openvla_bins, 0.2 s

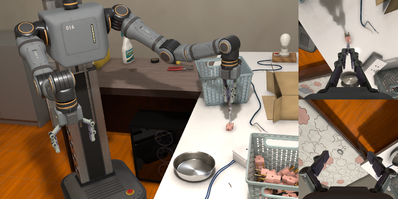R -243 152 1185, 9 90 42, 89 -27 38, 106. L 334 -7 1495, 10 90 43, 83 17 -54, 11. Camera 806, -9 -90 -42

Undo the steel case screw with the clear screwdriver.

128 128 128 128 128 128 255 130 128 127 119 46 89 5
